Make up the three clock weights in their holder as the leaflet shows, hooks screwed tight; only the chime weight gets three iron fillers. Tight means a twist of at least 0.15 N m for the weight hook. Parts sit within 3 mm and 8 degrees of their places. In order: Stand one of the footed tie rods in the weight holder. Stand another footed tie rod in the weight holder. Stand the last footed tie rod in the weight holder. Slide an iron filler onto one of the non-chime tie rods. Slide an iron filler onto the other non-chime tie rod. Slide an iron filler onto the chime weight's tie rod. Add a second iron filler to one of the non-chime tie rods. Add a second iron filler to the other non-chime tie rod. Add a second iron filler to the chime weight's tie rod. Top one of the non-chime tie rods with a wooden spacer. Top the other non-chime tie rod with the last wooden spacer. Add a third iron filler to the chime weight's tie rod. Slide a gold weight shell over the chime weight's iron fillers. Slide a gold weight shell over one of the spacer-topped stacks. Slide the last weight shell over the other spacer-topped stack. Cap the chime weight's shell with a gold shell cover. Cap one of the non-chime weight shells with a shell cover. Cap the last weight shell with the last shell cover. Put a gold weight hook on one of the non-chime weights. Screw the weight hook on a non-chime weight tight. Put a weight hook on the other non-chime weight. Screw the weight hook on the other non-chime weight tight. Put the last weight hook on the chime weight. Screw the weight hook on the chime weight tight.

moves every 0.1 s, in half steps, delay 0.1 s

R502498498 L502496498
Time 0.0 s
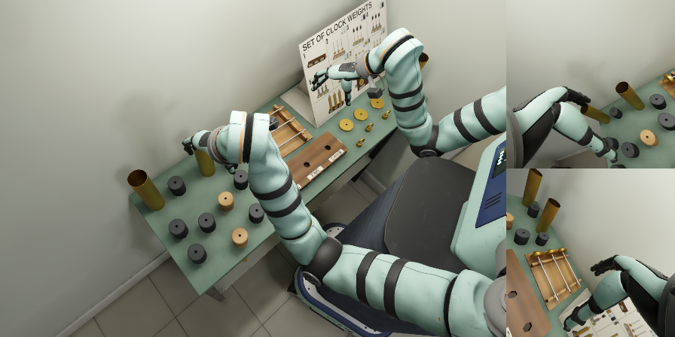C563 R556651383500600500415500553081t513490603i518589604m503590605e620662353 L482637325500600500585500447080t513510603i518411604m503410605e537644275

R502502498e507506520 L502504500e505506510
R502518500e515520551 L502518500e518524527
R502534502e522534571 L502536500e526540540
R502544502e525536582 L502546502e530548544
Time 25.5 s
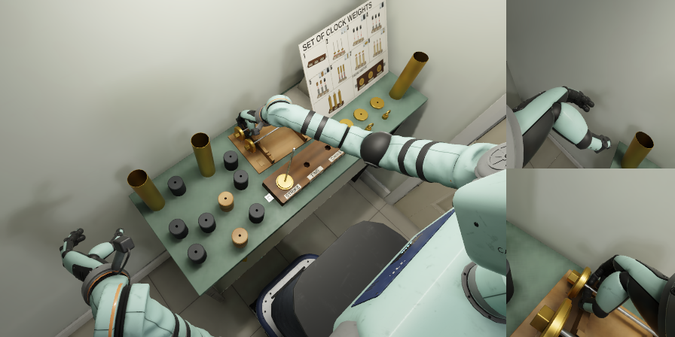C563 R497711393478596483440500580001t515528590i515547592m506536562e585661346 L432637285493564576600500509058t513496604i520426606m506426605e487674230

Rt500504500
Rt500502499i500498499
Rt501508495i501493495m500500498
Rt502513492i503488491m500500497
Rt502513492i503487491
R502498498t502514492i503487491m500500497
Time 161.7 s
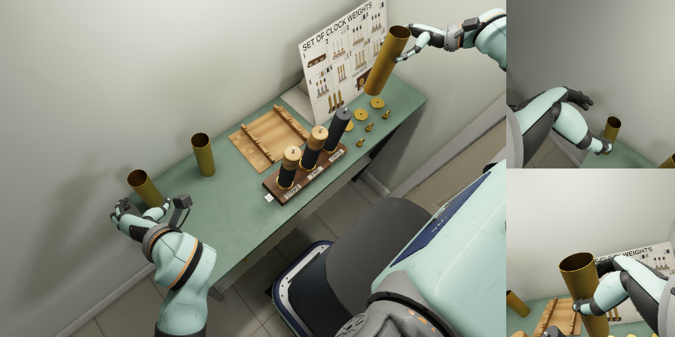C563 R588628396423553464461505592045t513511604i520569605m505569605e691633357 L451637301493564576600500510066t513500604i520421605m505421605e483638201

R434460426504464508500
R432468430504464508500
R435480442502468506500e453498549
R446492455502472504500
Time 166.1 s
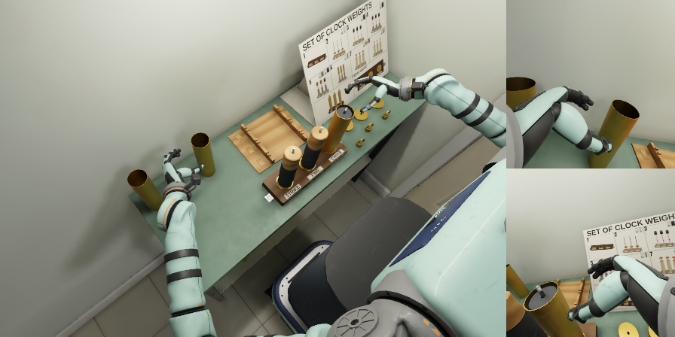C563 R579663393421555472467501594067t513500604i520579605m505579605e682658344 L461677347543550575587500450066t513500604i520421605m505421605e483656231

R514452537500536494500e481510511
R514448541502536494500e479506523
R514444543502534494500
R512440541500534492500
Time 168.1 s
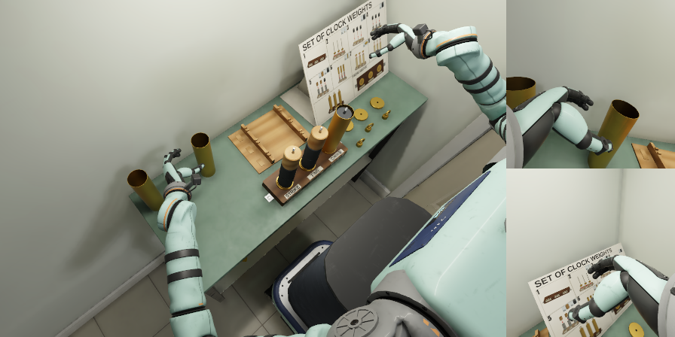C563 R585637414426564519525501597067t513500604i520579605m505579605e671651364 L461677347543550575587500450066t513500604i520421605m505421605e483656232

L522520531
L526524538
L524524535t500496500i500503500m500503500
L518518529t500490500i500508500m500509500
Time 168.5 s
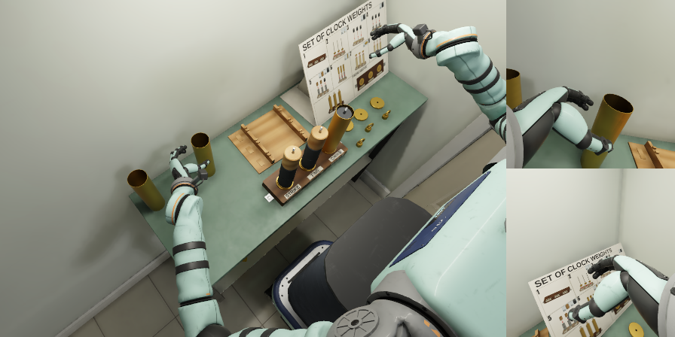C563 R585637414426564519525501597067t513500604i520579605m505579605e671651364 L465682354543550575587500450066t513500604i520421605m505421605e487661239

L513512519t500487500i500512500m500512500
L508504508t500488500i500512500m500512500
Lt500496500i500501500m500501500
Lt501487499i500504500m500504499
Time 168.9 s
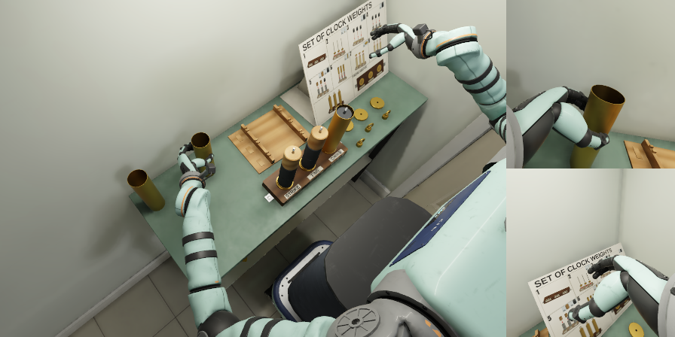C563 R585637414426564519525501597067t513500604i520579605m505579605e671651364 L468685358543550575587500450047t513491604i520431605m505431605e489662242

Lt502476496i499509499m500508498
Lt502473494i499512498m500512497
Lt502472494i499515498m500514497
Li499516498m500515497
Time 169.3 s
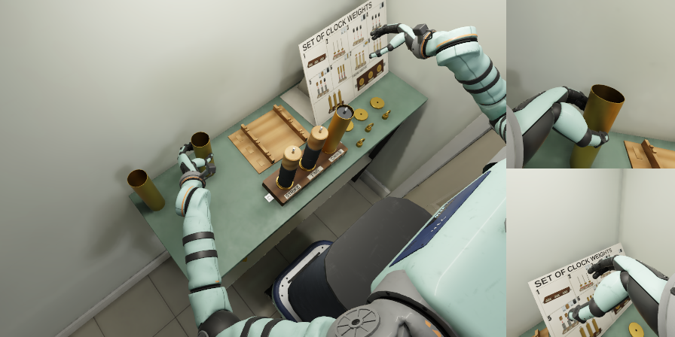C563 R585637414426564519525501597067t513500604i520579605m505579605e671651364 L468685358543550575587500450045t513488604i520430605m505431605e489662242

hold
Lt502472493i499515498m500513497
hold
L502492498
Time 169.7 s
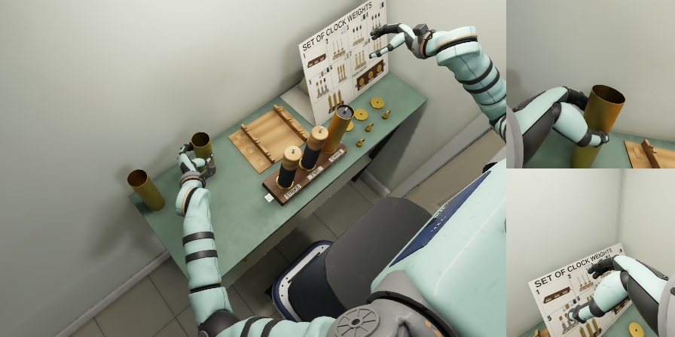C563 R585637414426564519525501597067t513500604i520579605m505579605e671651364 L468685358543550575587500450045t513489605i520431605m505432605e489662242

L508466496500502500500
L518438495500506500500
L532420494500508502500
L547414491502510502500
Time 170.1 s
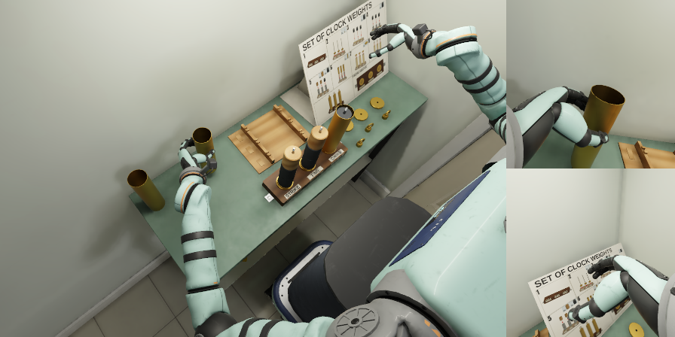C563 R585637414426564519525501597067t513500604i520579605m505579605e671651364 L472674357545551573585500447044t512489605i520431605m505432605e487661241

L557416489502512502500
L563418490500514502500
L565422490500514504500
L567422488502516502500
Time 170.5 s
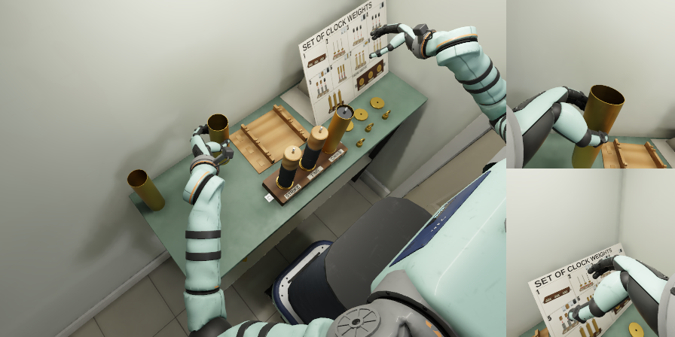C563 R585637414426564519525501597067t513500604i520579605m505579605e671651364 L485657355550552569580503440044t512489605i520431605m505432605e484658240

L569424486502518502500
L567424484500520502500
L565422484500522500500
L565422484500522498500
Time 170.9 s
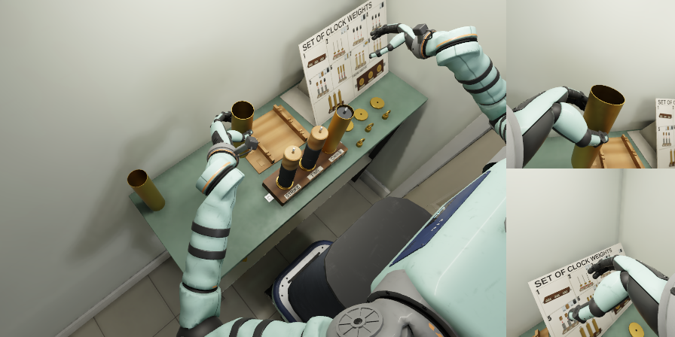C563 R585637414426564519525501597067t513500604i520579605m505579605e671651364 L500641352558553562571504430044t512489605i520431605m505432605e479651242

L567424486500524496500
L567426486500524496500
L573434484500520494500
L579448480500518492500
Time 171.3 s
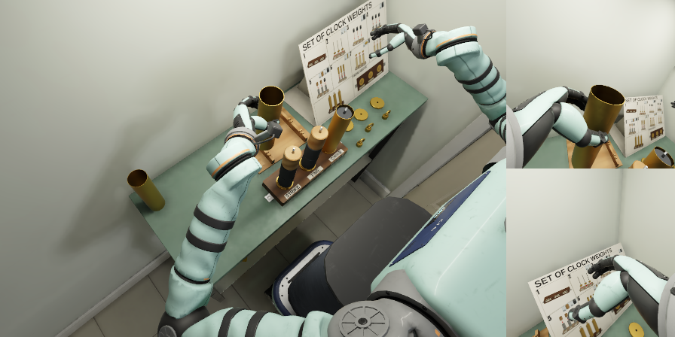C563 R585637414426564519525501597067t513500604i520579605m505579605e671651364 L515626349569551551559502419044t512489605i520431605m505432605e474642248

L575468476500516494500
L561486475500512498500
L535494484
hold
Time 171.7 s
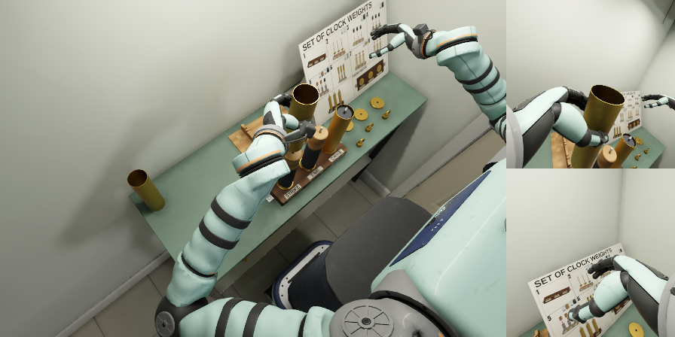C563 R586637414426564519525501597067t513500604i520579605m505579605e671651364 L528622344574550546552500415044t512489605i520431605m505432605e474641251

hold
hold
L500520492t504472493i498514498
L499542488
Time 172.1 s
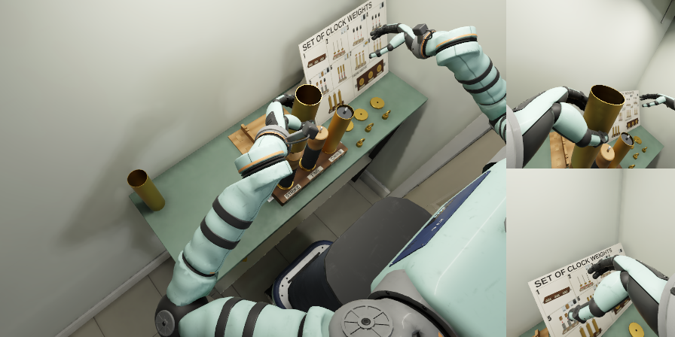C563 R585637414426564519525501597067t513500604i520579605m505579605e671651364 L528622344574549545552501415044t512489605i520431605m505432605e474641251

L498542492
L500538496
L502542498
L502548500
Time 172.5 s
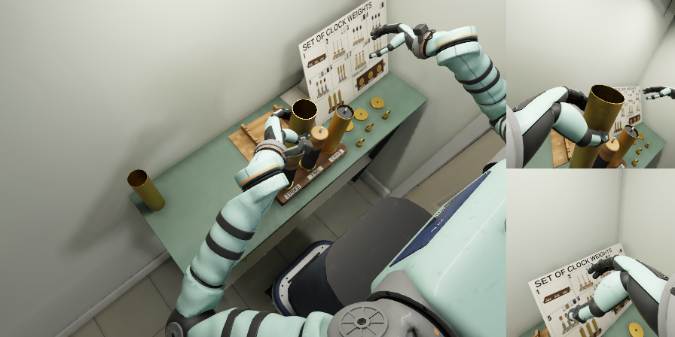C563 R585637414426564519525501597067t513500604i520579605m505579605e671651364 L528634343574549545552500414044t514489605i520431605m505432605e478649245

L502558502
L502570500
L500576498e538546472
L500576498e538540472
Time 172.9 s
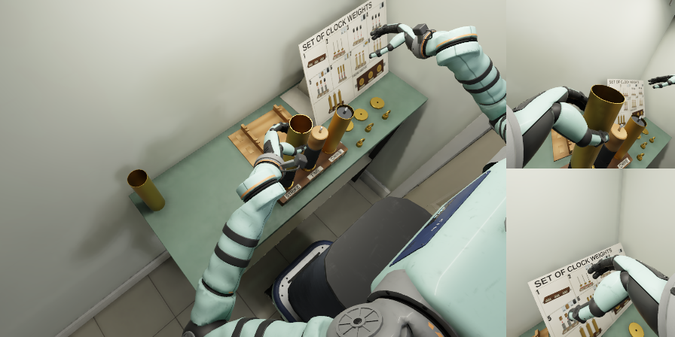C563 R585637414426564519525501597067t513500604i520579605m505579605e671651364 L528648344574549545552501414044t514489605i520431605m505432605e483656241

L500574498
L500574498
L500576496
R500496498 L500570496
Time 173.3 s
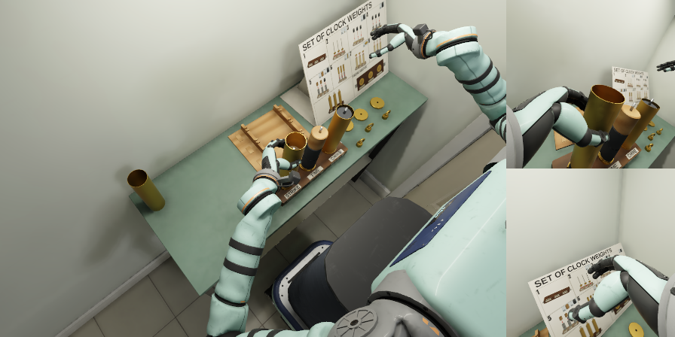C563 R586637414426564519525501597067t513500604i520579605m505579605e671651364 L528668344574549545552500414044t514489605i520431605m505432605e492665234

L500548498
L500526498t501472493
L500510496
hold
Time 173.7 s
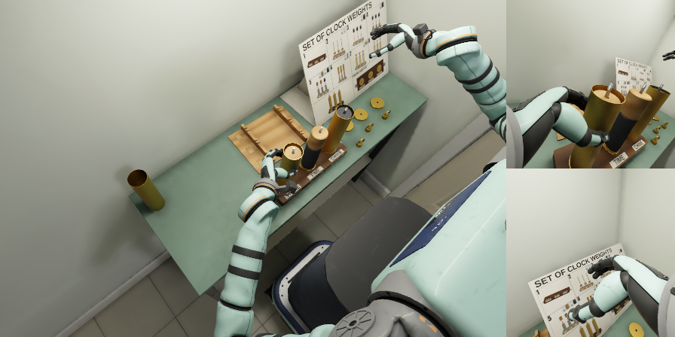C563 R585637414426564519525501597067t513500604i520579605m505579605e671651364 L528675344574549545552500414044t513489605i520431605m505432605e494666232

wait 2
Lt501485498i499507500m500507499
Lt501500500i500501500m500501500
Lt500501500i500499500m500499500
Lt500501500i500499500m500499500
Lt500501500i500498500m500498500
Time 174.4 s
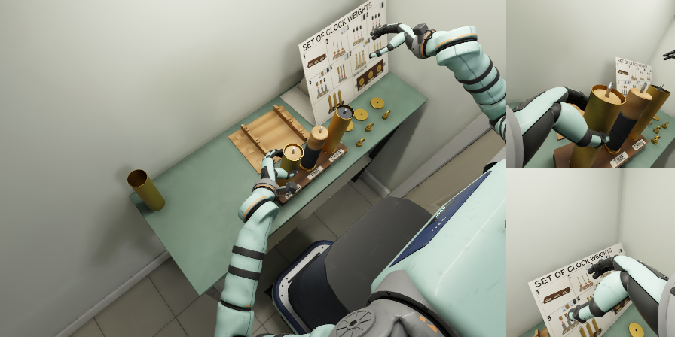C563 R585637414426564519525501597067t513500604i520579605m505579605e671651364 L528675344574549545552500414049t513491605i520429606m505430605e494666232

Lt500502500i500497500m500497500
Lt500509500i500491500m500491500
L496496496500498500500t500509500i500491500m500491500
L473486482500490500500i500496500m500495500
L448474467498482502500t499502500
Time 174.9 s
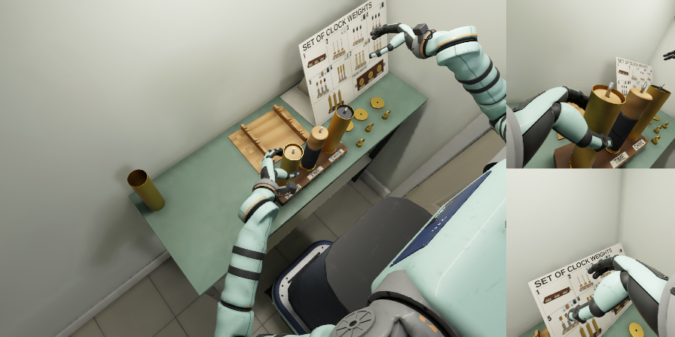C563 R585637414426564519525501597067t513500604i520579605m505579605e671651364 L527675343574549546553500415065t513499605i520420606m505421605e494666230

L430468456496474502500
L421464453496470502500
L419462453496468502500
L418462455494466502500
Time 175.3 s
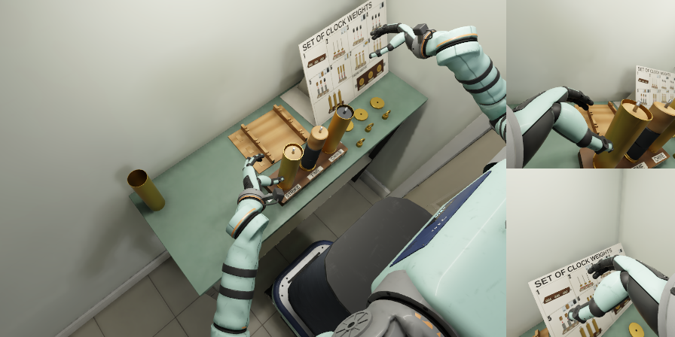C563 R585637414426564519525501597067t513500604i520579605m505579605e671651364 L513669336564552557567499426066t513500605i520421606m505421605e494664221

L416462457494464504500
L418460457494464504500
L420456455494464502500
L421454453494464504500
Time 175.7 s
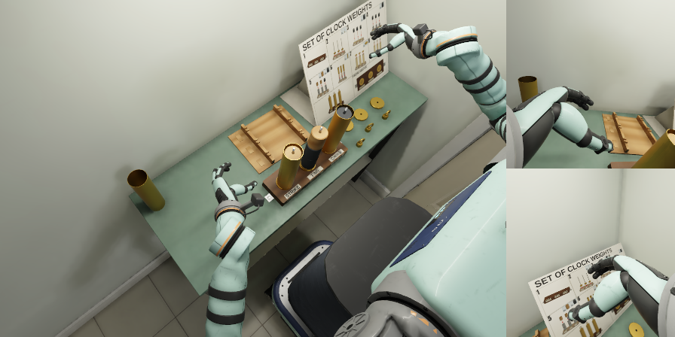C563 R585637414426564519525501597067t513500604i520579605m505579605e671651364 L494661327546556569584497446066t513500605i520421606m505421605e493660213

L423454452494464504500
L425452452496464504500
L427452452496464506500
L429452452494464506500
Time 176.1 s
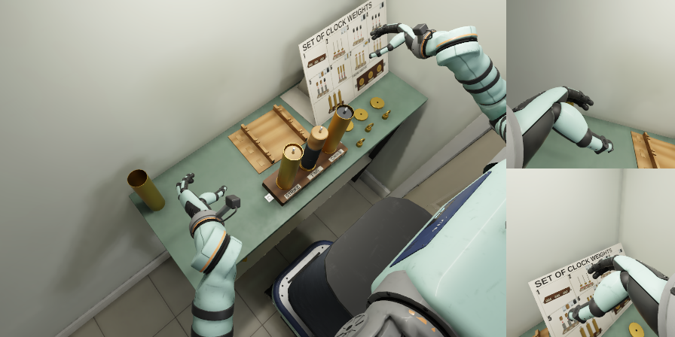C563 R585637414426564519525501597067t513500604i520579605m505579605e671651364 L476651316525559576596497471066t513500605i520421606m505421605e490655208

L429452450494464504500
L431452450496464502500
L438458454496468502500
L452466463496474502500
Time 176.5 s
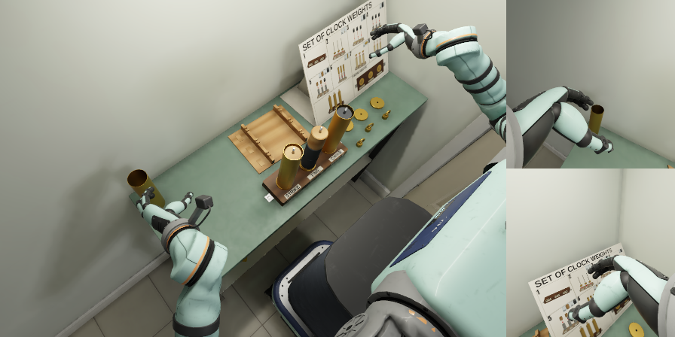C563 R585637414426564519525501597067t513500604i520579605m505579605e671651364 L459641306503563578600499497066t513500605i520421606m505421605e487648205

L473480478
L492492494500496502500
hold
hold
